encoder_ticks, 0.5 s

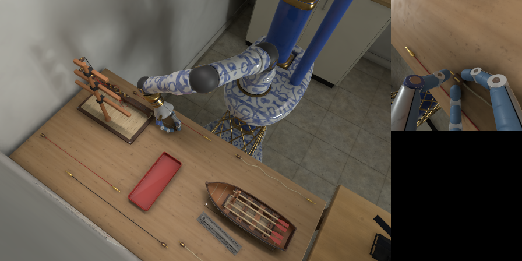R joints 13 69 -47 97 66 83 -3, 388 -206 17, 0 57 -82, 2 -82 -57, 23, tips 0 -21 147, 17 7 145, -17 7 145. Torso joints 591. Base. Camera 884 164 1152, -42 -22 -88, -55 83 6
2196,2831,1510,3152,2797,2989,2012,23,0,-21,147,17,7,145,-17,7,145,591,0,0,2048

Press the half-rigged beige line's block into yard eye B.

2198,2838,1516,3148,2800,2985,2012,9,0,-11,145,11,7,145,-12,7,145,591,0,0,2048
